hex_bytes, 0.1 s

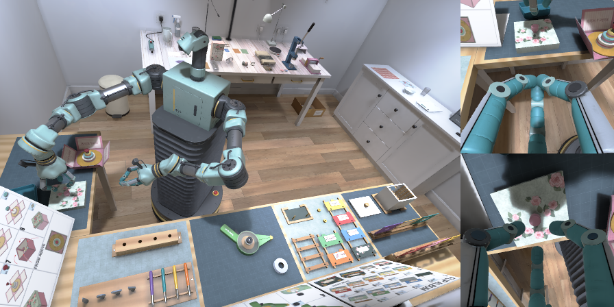R -521 887 542, 0 100 0, 46 0 89, 37, tips 0 -27 146, 23 13 147, -23 13 147. L -293 883 583, -87 47 -14, -37 -44 82, 0, tips 0 7 146, 5 -5 147, -8 -4 147. Base. Camera 987, 14 72 68, 98 -19 0

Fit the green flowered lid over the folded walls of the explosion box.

7FF801818800800800BDA800800800800800800800800800800800800800800800FFF800800800800800800800800800800800800
